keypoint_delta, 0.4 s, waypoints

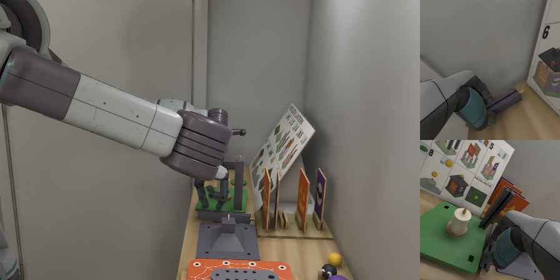R 19 542 1201, 1 100 0, 97 -1 -23, 9, tips 21 38 154, 23 80 156, 8 54 93. L 51 566 1655, 0 99 14, 3 14 -99, 20, tips 21 -37 153, 30 -77 155, 5 -78 154. Base. Camera 1414, 1 27 96, 100 -2 0

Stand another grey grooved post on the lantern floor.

R501509508505499499496500501t500500500i500498499m500500499 L499501500500499514501503485t503478493i499514495m500508497 B500500500
